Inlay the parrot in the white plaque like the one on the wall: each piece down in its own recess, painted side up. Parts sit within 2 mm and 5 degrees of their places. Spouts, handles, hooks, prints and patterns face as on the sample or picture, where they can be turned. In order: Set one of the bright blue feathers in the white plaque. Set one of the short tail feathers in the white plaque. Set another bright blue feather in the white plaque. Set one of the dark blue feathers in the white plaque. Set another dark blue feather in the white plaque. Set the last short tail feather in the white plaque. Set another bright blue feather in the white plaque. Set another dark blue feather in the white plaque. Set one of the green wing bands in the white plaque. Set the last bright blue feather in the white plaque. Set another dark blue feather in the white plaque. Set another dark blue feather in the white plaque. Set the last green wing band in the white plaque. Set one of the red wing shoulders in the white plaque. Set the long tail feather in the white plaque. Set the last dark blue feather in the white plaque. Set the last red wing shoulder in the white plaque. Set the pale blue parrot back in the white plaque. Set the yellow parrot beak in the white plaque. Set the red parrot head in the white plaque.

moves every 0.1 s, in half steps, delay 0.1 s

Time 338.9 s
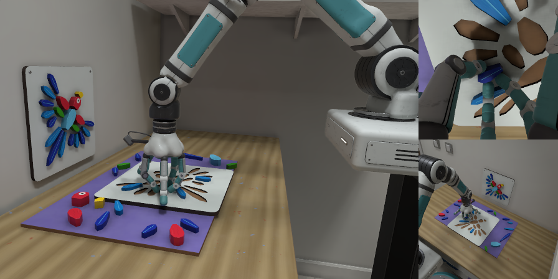C513 R477579446500600500590500544022t500482647i609465633m511515647r489515647l396466637e543438443

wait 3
Rm500501500
hold
R501498503r500501500
R502492501
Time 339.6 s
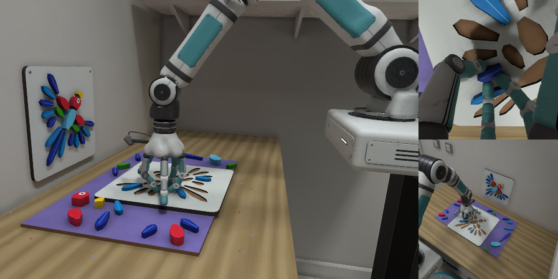C513 R477579446500600500590500543022t500481647i609465633m511515647r489515647l396466637e543438443

R501484498500498500500
R501476483500494500500i502499498l494498494
R503474466500488500500t500498500m501501500r499501500l493498493
R503478437500476500500t500495500i503499497m503504500r497504500l492497493
